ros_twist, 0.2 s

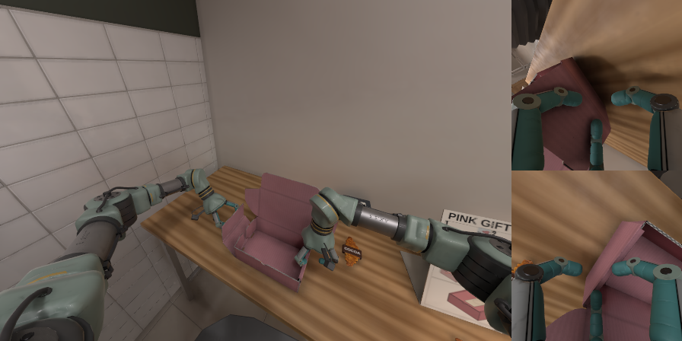R 484 -10 880, 0 1 -100, 13 99 1, 47, tips 0 -31 133, 27 16 133, -28 15 133. L 515 316 862, -8 -64 -76, 9 76 -65, 46, tips 0 31 133, 27 -16 132, -27 -16 133. Base. Camera 107 36 1425, 79 32 -52, 38 -93 0

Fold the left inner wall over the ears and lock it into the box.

right_twist: {linear: {x: 0.000, y: 0.000, z: 0.000}, angular: {x: 0.00, y: 0.00, z: 0.00}}
right_gripper: {position: 0.056}
right_thumb: {thumb_x: 0.000, thumb_y: 0.000, thumb_z: 0.000}
right_index: {index_x: 0.001, index_y: -0.007, index_z: -0.002}
right_middle: {middle_x: 0.000, middle_y: 0.000, middle_z: 0.000}
left_twist: {linear: {x: -0.015, y: -0.110, z: 0.053}, angular: {x: -0.10, y: 0.01, z: 0.01}}
left_gripper: {position: 0.046}
left_thumb: {thumb_x: 0.000, thumb_y: 0.000, thumb_z: 0.000}
left_index: {index_x: 0.000, index_y: 0.000, index_z: 0.000}
left_middle: {middle_x: 0.000, middle_y: 0.000, middle_z: 0.000}
cmd_vel: {linear: {x: 0.000, y: 0.000}, angular: {z: 0.00}}
